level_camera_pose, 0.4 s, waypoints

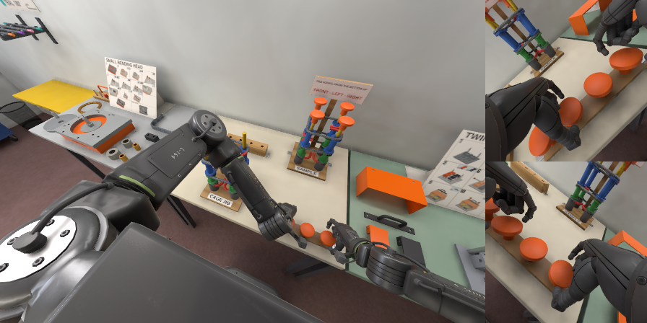R 292 595 147, -20 98 5, 22 0 97, 38, tips 13 5 95, 13 74 96, 6 37 62, -9 34 55, -18 33 50. L 163 597 202, 10 99 -7, -54 0 -84, 37, tips 13 -5 95, 12 -73 96, 5 -37 62, -8 -33 55, -18 -32 50. Base. Camera 642, 0 78 63, 100 0 0
R573649287480598505522500597038t500500500i500500500m500500500r500500500l500500500 L541649300510599493446500416037t500500500i500500500m500500500r500500500l500500500 B500500500

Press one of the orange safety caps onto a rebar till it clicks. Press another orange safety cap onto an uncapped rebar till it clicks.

R573652287480598505523500597038 L541652301511599493446500416037m500501500r500500499
